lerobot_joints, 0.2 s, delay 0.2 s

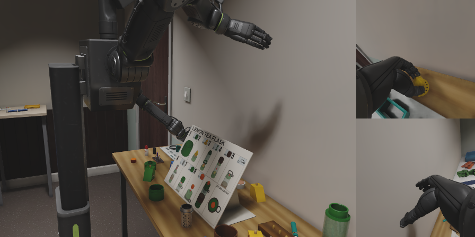R joints 2 126 25 138 62 -69 170, 475 -274 616, 85 31 -43, 33 -94 -4, 81, tips 13 -10 103, 18 89 104, 3 90 105, -11 90 102, -24 88 86. L joints 43 44 -86 77 0 -44 140, 565 272 33, 36 -32 -88, -68 -73 -1, 25, tips 13 -19 105, 20 -56 105, 5 -57 105, -8 -33 55, -18 -33 49. Torso joints 923. Base. Camera -158 -1063 586, 40 88 -24, 91 -41 2
{"right_j1.pos": 1.6, "right_j2.pos": 125.5, "right_j3.pos": 25.1, "right_j4.pos": 138.5, "right_j5.pos": 61.7, "right_j6.pos": -69.5, "right_j7.pos": 169.6, "right_grip.pos": 100, "right_thumb_x.pos": 12.5, "right_thumb_y.pos": -10.3, "right_thumb_z.pos": 103.3, "right_index_x.pos": 17.8, "right_index_y.pos": 89.0, "right_index_z.pos": 104.3, "right_middle_x.pos": 3.3, "right_middle_y.pos": 89.6, "right_middle_z.pos": 105.3, "right_ring_x.pos": -10.6, "right_ring_y.pos": 89.9, "right_ring_z.pos": 102.2, "right_little_x.pos": -23.7, "right_little_y.pos": 87.9, "right_little_z.pos": 85.8, "left_j1.pos": 42.8, "left_j2.pos": 43.8, "left_j3.pos": -85.9, "left_j4.pos": 77.4, "left_j5.pos": 0.0, "left_j6.pos": -44.2, "left_j7.pos": 139.6, "left_grip.pos": 31, "left_thumb_x.pos": 12.9, "left_thumb_y.pos": -18.6, "left_thumb_z.pos": 104.5, "left_index_x.pos": 19.9, "left_index_y.pos": -55.8, "left_index_z.pos": 105.4, "left_middle_x.pos": 5.3, "left_middle_y.pos": -56.9, "left_middle_z.pos": 105.4, "left_ring_x.pos": -8.4, "left_ring_y.pos": -33.3, "left_ring_z.pos": 54.9, "left_little_x.pos": -17.6, "left_little_y.pos": -33.2, "left_little_z.pos": 49.5, "t1.pos": 923.2, "forward.pos": 0.0, "left.pos": 0.0, "turn_left.pos": 0.0}

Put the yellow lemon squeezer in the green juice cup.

{"right_j1.pos": 1.7, "right_j2.pos": 125.5, "right_j3.pos": 25.2, "right_j4.pos": 138.5, "right_j5.pos": 61.8, "right_j6.pos": -69.5, "right_j7.pos": 169.5, "right_grip.pos": 100, "right_thumb_x.pos": 12.5, "right_thumb_y.pos": -10.3, "right_thumb_z.pos": 103.3, "right_index_x.pos": 17.8, "right_index_y.pos": 89.0, "right_index_z.pos": 104.3, "right_middle_x.pos": 3.3, "right_middle_y.pos": 89.6, "right_middle_z.pos": 105.3, "right_ring_x.pos": -10.6, "right_ring_y.pos": 89.9, "right_ring_z.pos": 102.2, "right_little_x.pos": -23.7, "right_little_y.pos": 87.8, "right_little_z.pos": 85.8, "left_j1.pos": 47.6, "left_j2.pos": 50.6, "left_j3.pos": -86.8, "left_j4.pos": 89.2, "left_j5.pos": 6.5, "left_j6.pos": -47.5, "left_j7.pos": 134.0, "left_grip.pos": 8, "left_thumb_x.pos": 13.9, "left_thumb_y.pos": -38.1, "left_thumb_z.pos": 99.7, "left_index_x.pos": 18.7, "left_index_y.pos": -47.7, "left_index_z.pos": 103.1, "left_middle_x.pos": 4.9, "left_middle_y.pos": -48.3, "left_middle_z.pos": 102.1, "left_ring_x.pos": -8.4, "left_ring_y.pos": -33.3, "left_ring_z.pos": 51.9, "left_little_x.pos": -17.7, "left_little_y.pos": -33.2, "left_little_z.pos": 47.1, "t1.pos": 922.6, "forward.pos": 0.0, "left.pos": 0.0, "turn_left.pos": 0.0}
